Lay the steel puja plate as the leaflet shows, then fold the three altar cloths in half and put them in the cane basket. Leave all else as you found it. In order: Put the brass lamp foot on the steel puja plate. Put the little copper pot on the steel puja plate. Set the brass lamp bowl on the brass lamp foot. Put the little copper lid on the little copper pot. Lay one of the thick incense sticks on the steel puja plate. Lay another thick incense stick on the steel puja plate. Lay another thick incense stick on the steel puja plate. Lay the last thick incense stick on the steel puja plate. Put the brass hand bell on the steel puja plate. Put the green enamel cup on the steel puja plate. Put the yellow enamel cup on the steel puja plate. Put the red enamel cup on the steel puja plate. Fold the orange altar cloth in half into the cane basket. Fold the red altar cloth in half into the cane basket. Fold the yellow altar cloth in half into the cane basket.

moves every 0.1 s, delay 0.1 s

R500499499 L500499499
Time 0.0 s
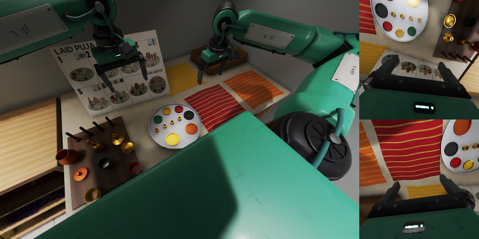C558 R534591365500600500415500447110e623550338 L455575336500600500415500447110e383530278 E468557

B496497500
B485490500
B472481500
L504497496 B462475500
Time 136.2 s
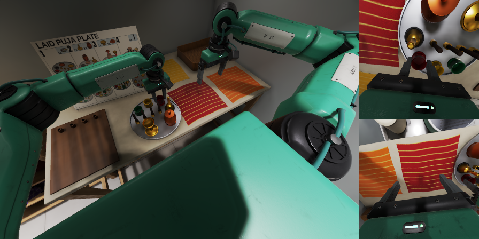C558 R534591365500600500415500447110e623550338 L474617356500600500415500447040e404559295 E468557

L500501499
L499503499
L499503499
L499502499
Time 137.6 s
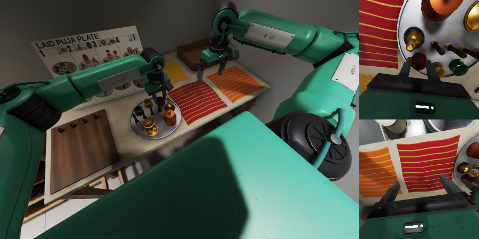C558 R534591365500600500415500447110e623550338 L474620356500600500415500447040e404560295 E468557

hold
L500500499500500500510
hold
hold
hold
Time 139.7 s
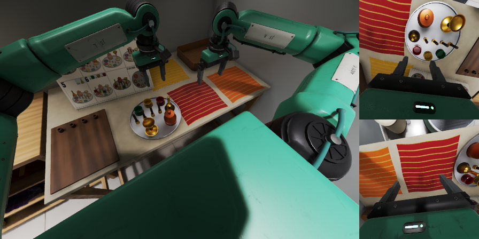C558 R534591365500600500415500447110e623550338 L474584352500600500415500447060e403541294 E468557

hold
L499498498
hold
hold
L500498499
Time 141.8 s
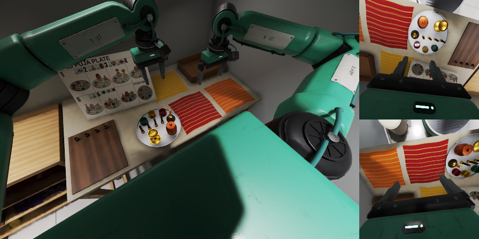C558 R534592365500600500415500447110e623551338 L474583352500600500415500447060e403540293 E468557

hold
R493498502500502500500 L498500498501503500500
R486499506500505500493 L495502499500506500500
R478500511500508500500 L492504501500509500500
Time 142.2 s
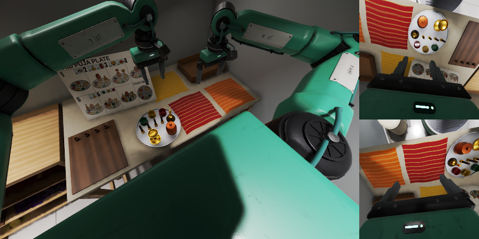C558 R530592367500600500413500451103e620550340 L472584352500600500412500453060e402541293 E468557

R472501515500510500494e474493522 L490505501500511500500
R467501517501512500500 L488506501500514500500
R465500518501513500494 L487506501500515500500
R464501519500514500500 L487506501500515500500
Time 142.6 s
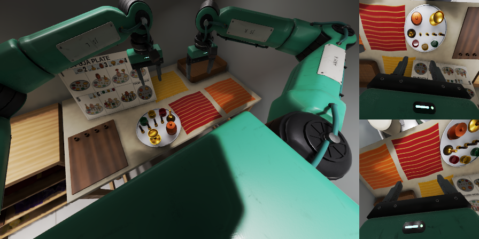C558 R518592374500600500406500466091e608547350 L468586353500600500405500469060e399543292 E468557

R463501520500514500493 L487507501500516500500
R463500520501514500500 L487507501500516500500
R463500519501514500494e464496518 L487506501501516500500
R464501519501514500500e463495516 L487506501501515500500
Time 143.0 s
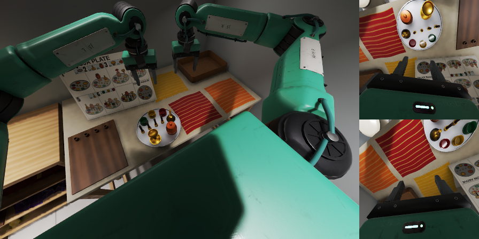C558 R502593383500600499401500487078e592546359 L463590354500600500400500493060e396545290 E468557

R464501519501513500494e461497515 L487506501500515500500
R464501520501513501500e462499513 L487507501500515500500
R463501520501514501494e462498511 L487507502500515500500
R463501519500514500500 L489506501500514500500
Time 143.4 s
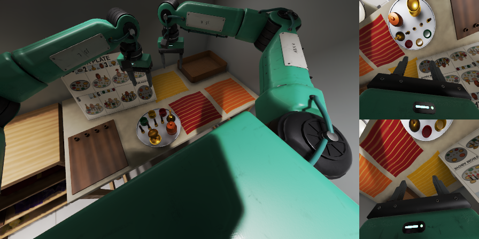C558 R484594393500600500401500510066e576544365 L457594355500600500402500519060e393548288 E468557

R464500519500513500496 L491504500500512500500
R469500517501512500500 L493503500500508500500
R474500514501510500500 L495501500500505500500
R481500509501507500500 L498500499
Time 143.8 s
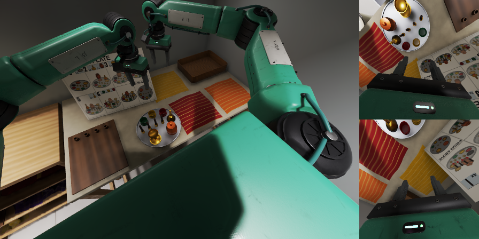C558 R473595400501600499403501526062e560544367 L454595356500600500404500529060e392549288 E468557

R487499505501505501500
R494499502 L500499498
R498499500500500500497
R500499499500500500497
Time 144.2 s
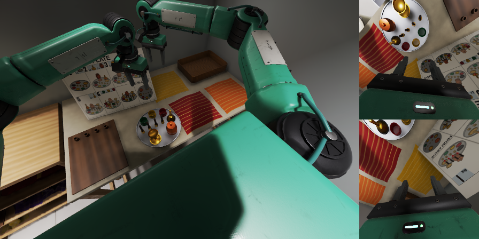C558 R469595402500600500405500530059e556544368 L454595356500600500404500530060e392549288 E468557

hold
R500498498
hold
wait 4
R500498497
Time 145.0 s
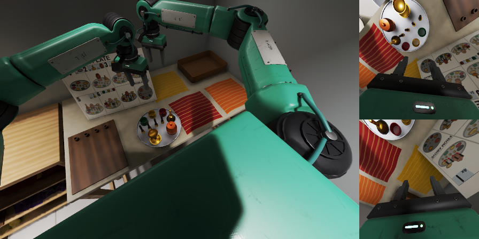C558 R469595402500600500405500530059e557544368 L454595356500600500404500529060e392549288 E468557

hold
R499498498
hold
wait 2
B502500494
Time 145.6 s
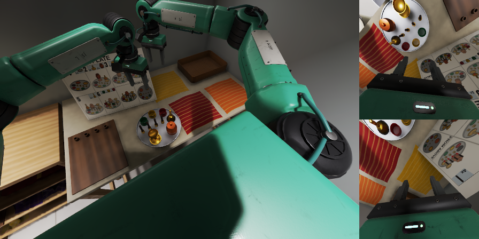C558 R469595402500600500405500530059e557544368 L454595356500600500404500529060e392549288 E468557

B505499483
B508498471
B511497461
B514497451
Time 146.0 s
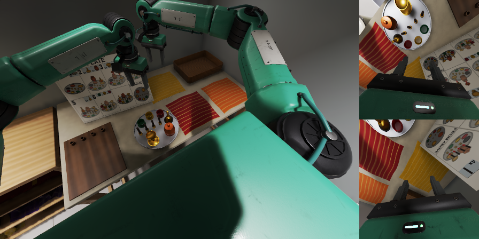C558 R469595402500600500405500530059e559544368 L454595356500600500404500529060e393549291 E468557

B517496442
B519496434
B520495429
B521494424
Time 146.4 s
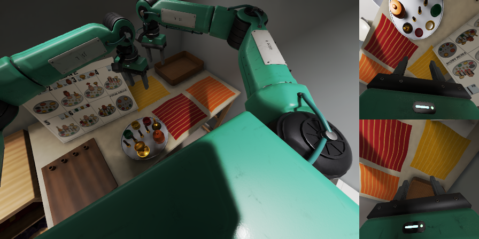C558 R469595402500600500405500530059e561544367 L454595356500600500404500529060e394549292 E468557

B522494423
B522495423
B521495424
B520495427
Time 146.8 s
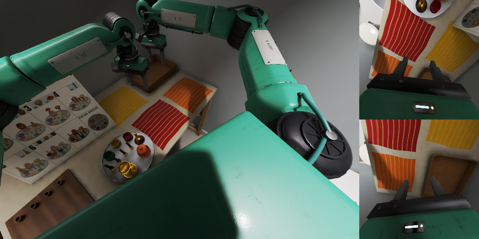C558 R469595402500600500405500530059e557544368 L454595356500600500404500529060e392549287 E468557

B519495433
B517496441
B515496450
B512497459
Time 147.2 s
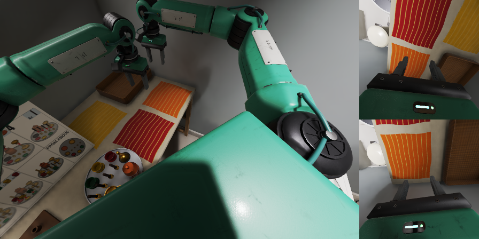C558 R469595402500600500405500530059e557544367 L454595355500600500404500529060e392549287 E468557

B509498470
B505499482
B502500493
hold
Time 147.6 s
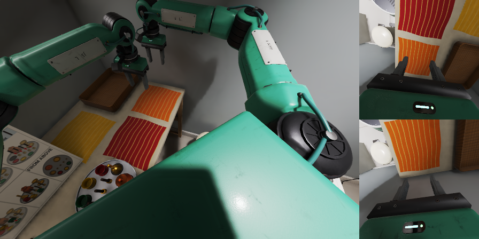C558 R469595401500600500405500530059e556544367 L454595355500600500404500529060e391549287 E468557

hold
hold
hold
R500505500 L500505500
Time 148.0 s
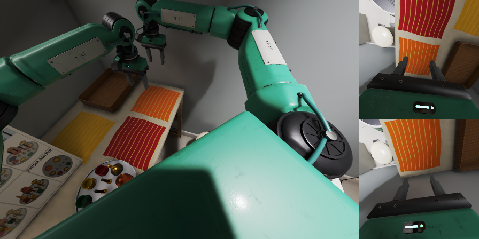C558 R469595402500600500405500530059e557544368 L454595356500600500404500529060e392549288 E468557

R500511500500501500497 L499511500500500500497
R500518500 L499518502
R501523501 L500524503
R501528502500501500500 L500528504
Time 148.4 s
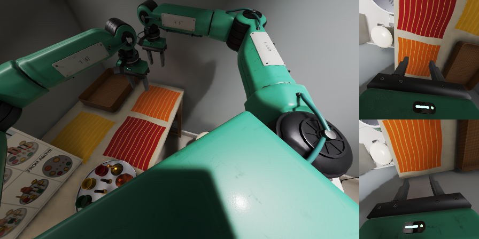C558 R469602403500600500405500531056e557548368 L454603357500600500404500530057e392553288 E468557

R501531502500502500500 L500530504501500500497
R501533501 L500532503
R501533501501501500496 L500533502
R501532501501502500500 L500532502500500500500
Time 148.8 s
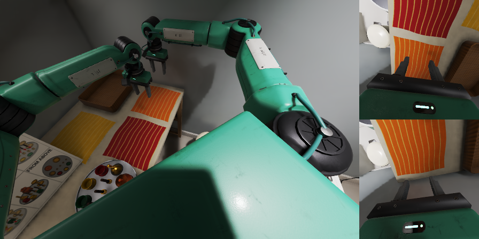C558 R470615404500600499405500533056e556555368 L454615359500600500404500529054e393560289 E468557

R501532501 L500532501500500500497
R500532500500501500500 L500532501
R500533499500502500500 L500532500
R500532499 L499532500
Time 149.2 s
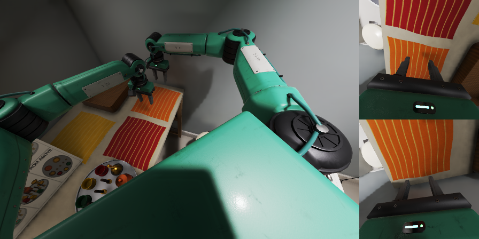C558 R470630404500600500406500535052e555561368 L454630360500600500404500530051e395568289 E468557

R500531499 L500532499
R500528499 L500528499
R500523499 L500523499
R500517499 L500516498
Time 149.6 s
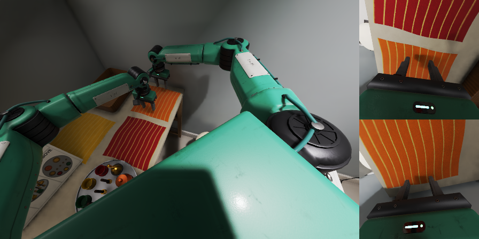C558 R470645405500600500407500536052e553568368 L454645360500600500404500529051e397574288 E468557

R500510498e496504499 L500510498
R500504498e495502500 L499504499
R500500499e496500500 L500501499
hold
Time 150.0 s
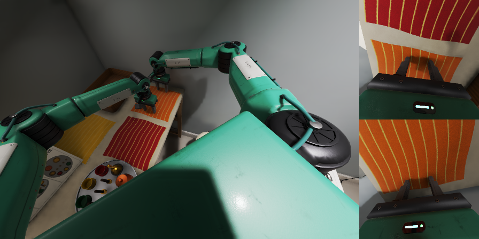C558 R470648405500600500407500536052e553568368 L454648360500600500404500530051e397576288 E468557

hold
R500500499 L500500499
R500502498 L500502499
R501503498 L500503499
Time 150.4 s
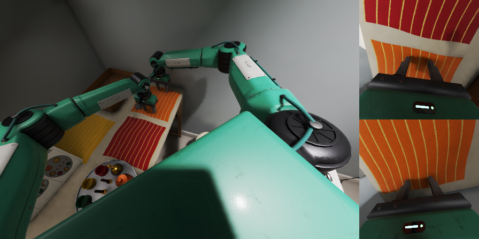C558 R470649404500600500407500536052e553569367 L454649360500600500404500530051e398576288 E468557

R501502499 L499503499
R501502499 L500502498
R500502499 L500502498
R500502498500500500497 L500501499
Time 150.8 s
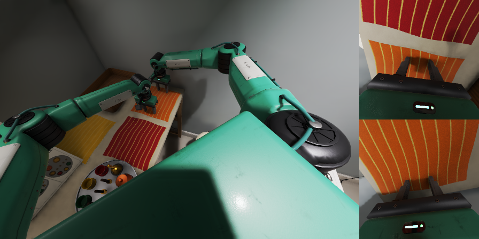C558 R470650405500600500407500536050e553569368 L454650360500600500404500530051e398577289 E468557

hold
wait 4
R500501498 L499500499
L499501499
R500500499 L500501499
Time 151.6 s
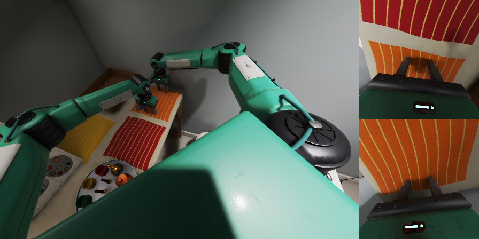C558 R470650405500600500407500536049e553569368 L454651360500600500404500530051e398577288 E468557

hold
hold
R500500498500500500496 L500500499500500500494
hold
hold
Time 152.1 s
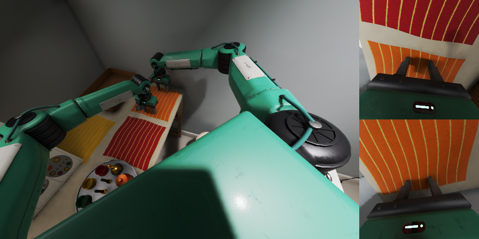C558 R470650405500600500407500536045e553569368 L454651360500600500404500530045e398577289 E468557

hold
R500500499500500500494 L500500499500500500495
hold
hold
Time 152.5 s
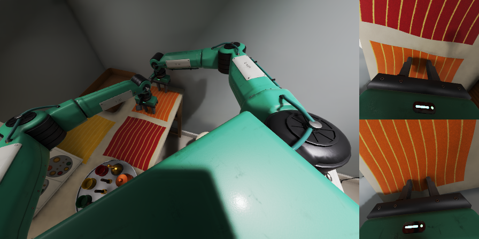C558 R470650405500600500407500536039e553569368 L454651360500600500404500530040e398577289 E468557

hold
R500500499500500500495 L499500499501500499495
hold
L499500498500500500500
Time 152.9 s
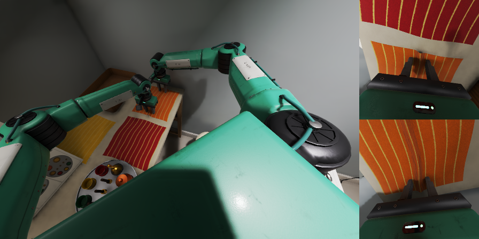C558 R470650405500600500407500536035e553569368 L454651360500600500405500530035e397578288 E468557

hold
R500500499500500500495 L500500499500500500495
hold
hold
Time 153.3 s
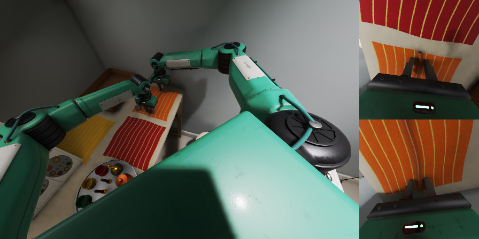C558 R470650405500600500407500536030e553569368 L454651360500600500405500530030e398577288 E468557

hold
R500500499500500500495 L500500499500500500494
hold
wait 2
R500500499500500500495 L500500499500500500495
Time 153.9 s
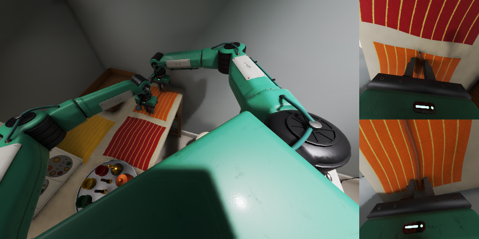C558 R470650405500600500407500536025e553569368 L454651360500600500405500530024e398577289 E468557

hold
hold
hold
R500500499500500500494 L500500499500500500495
hold
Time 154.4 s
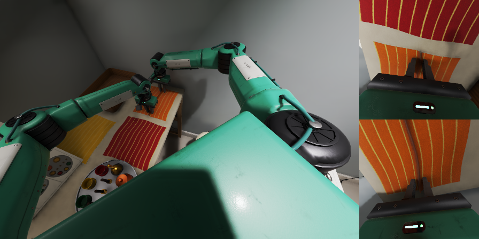C558 R470650405500600500407500536014e553569368 L454651360500600500404500530014e398577289 E468557

hold
hold
R500500499500500500495 L500500499501500500495
hold
hold
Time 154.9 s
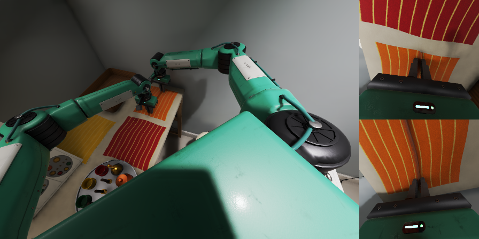C558 R470650405500600500407500536009e553569368 L454651360499600500405499530009e398577289 E468557

hold
R500500499500500500497 L500500499500500499497
hold
R500500498500500500505 L500500499500500500504
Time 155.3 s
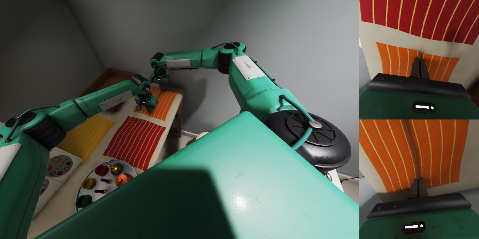C558 R470650405500600500407500536003e553569368 L454651360500600500404500530003e398578288 E468557

hold
R500500499500500499495 L500500499500500500495
hold
hold
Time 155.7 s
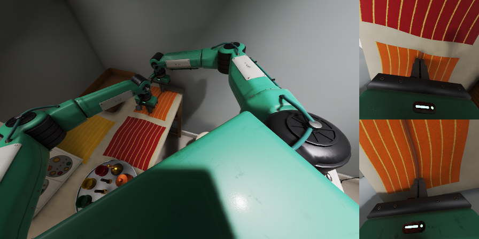C558 R470650405500600500407500536002e552569368 L454651360500600500404500530002e398577289 E468557

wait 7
R500497499 L499497498
R500493499 L499493498
R500487499 L500487499
R500482498 L500483499
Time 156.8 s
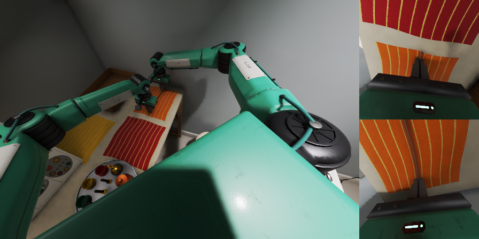C558 R470647405500600500407500536002e553568367 L454648360500600500404500530002e397576288 E468557

R500480498 L500481498
R500479499 L499479498
R500478499 L499478499
R500478499 L500479499
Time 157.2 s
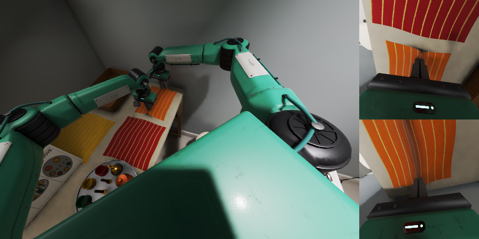C558 R470639405500600500407500536002e555564368 L454640360500600500405500530002e396572289 E468557

R499478499 L500479499
R499479498 L499479498
R500479498 L499479497
R500478498 L499478497
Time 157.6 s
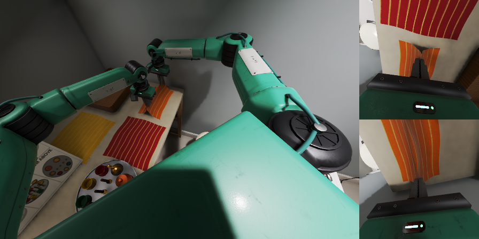C558 R470631404500600500407500536002e556560368 L454632360500600500404500530002e395567289 E468557

R499478497 L500478497
R499478497 L500479497
R499478497 L499479497
R499479496 L499479496
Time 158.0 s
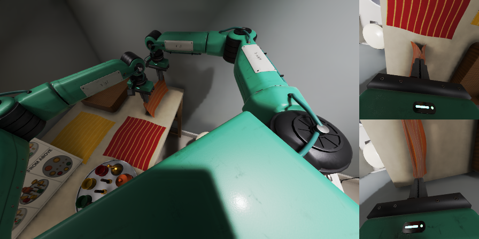C558 R470622404500600500407500536002e556556368 L454623359500600500404500530002e393562289 E468557

R499479496 L499479496
R499478496 L499479496
R500481496 L499482496
R499484497 L499484496
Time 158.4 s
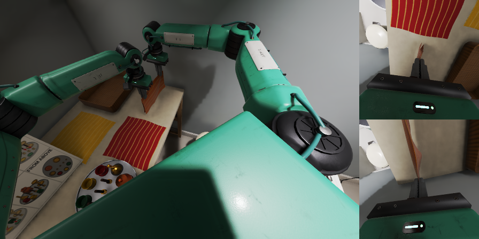C558 R470612403500600500407500536002e557553368 L454613358500600500404500530002e392558288 E468557

R499488498 L499488497
R499492498 L499492498
R500496498
L500498498
